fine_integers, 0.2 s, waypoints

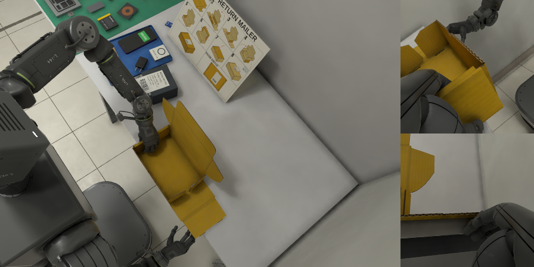R 313 -252 705, 82 47 -34, 56 -50 66, 59, tips 12 3 105, 18 75 106, 3 75 105, -11 75 102, -22 74 92. L 366 80 768, -19 3 -98, 10 99 1, 10, tips 17 -30 102, 17 -52 104, 4 -53 104, -10 -51 103, -25 -52 92. Base. Camera 199 -292 1934, 30 23 -93, 79 -60 11
31287,-25168,70460,19515,14841,17093,5900,1225,336,10467,1795,7471,10561,316,7521,10495,-1079,7536,10193,-2230,7381,9197,36590,8046,76814,-1484,-29414,-301,987,1667,-3025,10248,1725,-5229,10418,366,-5316,10384,-1049,-5070,10263,-2484,-5244,9198,0,0,0

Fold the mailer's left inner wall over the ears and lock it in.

31467,-25100,70428,19531,14850,17076,5888,1232,345,10469,1792,7487,10560,320,7525,10490,-1075,7566,10164,-2333,7644,9137,36707,7949,76646,-1654,-29138,-224,503,1474,-3370,10169,1724,-5075,10408,365,-5173,10379,-1048,-4965,10253,-2404,-5159,9197,8,-4,2
